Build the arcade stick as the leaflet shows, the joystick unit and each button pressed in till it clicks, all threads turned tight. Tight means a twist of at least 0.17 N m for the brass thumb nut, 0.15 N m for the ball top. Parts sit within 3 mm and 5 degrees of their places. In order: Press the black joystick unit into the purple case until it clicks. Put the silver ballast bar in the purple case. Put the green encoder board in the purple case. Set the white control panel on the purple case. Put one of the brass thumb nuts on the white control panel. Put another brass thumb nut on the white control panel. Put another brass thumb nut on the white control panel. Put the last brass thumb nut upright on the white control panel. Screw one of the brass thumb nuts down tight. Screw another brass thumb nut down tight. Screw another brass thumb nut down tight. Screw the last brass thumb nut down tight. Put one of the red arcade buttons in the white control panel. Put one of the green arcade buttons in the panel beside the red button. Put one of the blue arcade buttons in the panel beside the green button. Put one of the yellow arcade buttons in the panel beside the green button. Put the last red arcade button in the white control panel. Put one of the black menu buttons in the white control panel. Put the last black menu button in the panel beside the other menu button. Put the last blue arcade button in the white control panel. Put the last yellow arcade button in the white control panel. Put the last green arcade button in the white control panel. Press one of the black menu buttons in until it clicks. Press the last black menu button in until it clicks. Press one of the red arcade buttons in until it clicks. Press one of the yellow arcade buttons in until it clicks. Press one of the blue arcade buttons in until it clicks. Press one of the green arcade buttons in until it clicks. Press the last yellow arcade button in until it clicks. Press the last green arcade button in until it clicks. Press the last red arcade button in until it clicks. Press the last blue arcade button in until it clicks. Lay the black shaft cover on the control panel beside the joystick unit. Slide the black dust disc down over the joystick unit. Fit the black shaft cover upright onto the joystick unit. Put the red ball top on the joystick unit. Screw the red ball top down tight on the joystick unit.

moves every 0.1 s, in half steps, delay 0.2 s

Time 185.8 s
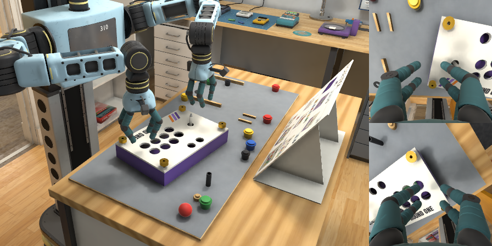C531 R473636462503600497413501451036t519473631i519526631m481527631r481474631e398585444 L517636518506600503467505406036t519526631i519474631m481474631r481527631e520575592

R520496474494374506500 L522496479490372495500e493490479
R523498475494374506500 L522496479488372496500
R522500473495374508500 L522496479489370498500
R522500473495372510500 L522498477489370498500
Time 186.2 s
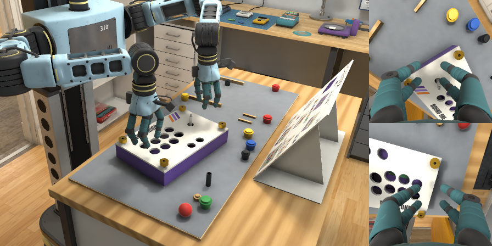C531 R477636457501600496474496403036t519473631i519526631m481527631r481474631e402585445 L522636514507600502546499411036t519526631i519474631m481474631r481527631e518573589

R523502470497372510500 L523500477489370498500
R526504467497374510500e530498513 L523500477489372498500
R528506465497374510500 L523498477489372500500
R528512465497384510500 L525500476489372500500
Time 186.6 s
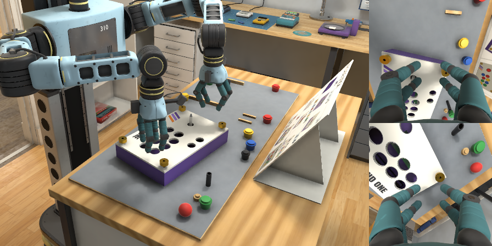C531 R482636452499600494551495414036t519473631i519526631m481527631r481474631e407586447 L526636509507600500596493473036t519526631i519474631m481474631r481527631e517572585

R525520468499400509500 L527502475487370500500e488494468
R517518477498432507500 L528504473487370500500
R507510489499466503500 L530504472487372500500
L530512472489382500500
